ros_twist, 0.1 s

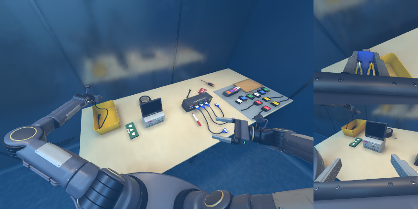R 390 -238 1144, 31 89 -34, 94 -34 -3, 110. L 617 609 1028, 77 23 -59, 14 -97 -19, 33. Base. Camera 52 15 1605, 69 12 -71, 17 -99 0

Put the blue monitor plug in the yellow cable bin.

right_twist: {linear: {x: 0.000, y: 0.000, z: 0.000}, angular: {x: 0.00, y: 0.00, z: 0.00}}
right_gripper: {position: 0.110}
left_twist: {linear: {x: -0.029, y: -0.029, z: -0.165}, angular: {x: 0.06, y: 0.08, z: 0.06}}
left_gripper: {position: 0.000}
cmd_vel: {linear: {x: 0.000, y: 0.000}, angular: {z: 0.00}}
